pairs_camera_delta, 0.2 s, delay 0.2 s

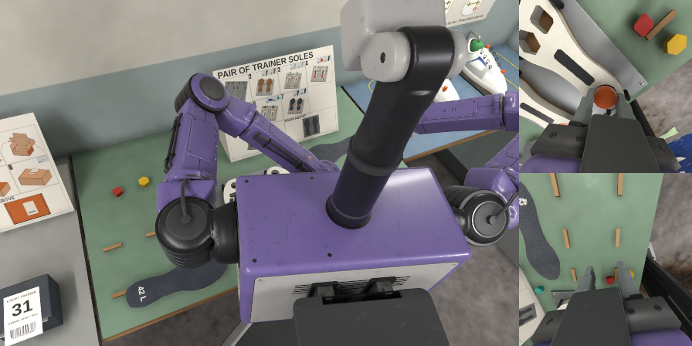R 331 -3 1092, -5 61 79, 55 68 -48, 42. L 138 138 1053, -6 61 79, 84 46 -29, 40. Base. Camera 968, 5 -61 -79

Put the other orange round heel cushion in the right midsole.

L: position x=+0 y=+6 z=+8 rotation rx=+0.1 ry=+0.0 rz=+0.2 grip=-10 | base forward=+0 left=+0 turn_left=+0.0
